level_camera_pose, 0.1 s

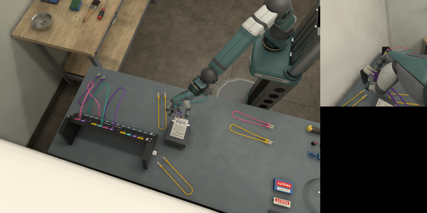R 27 949 328, -15 58 -80, -99 -4 15, 11, tips 18 28 107, 18 64 108, 6 45 63. Base. Camera 2090, -5 93 38, 100 5 0
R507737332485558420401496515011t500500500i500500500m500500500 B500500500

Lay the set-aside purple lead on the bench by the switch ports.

R507737332485558420401495515000t500505498i501491496 B502500500
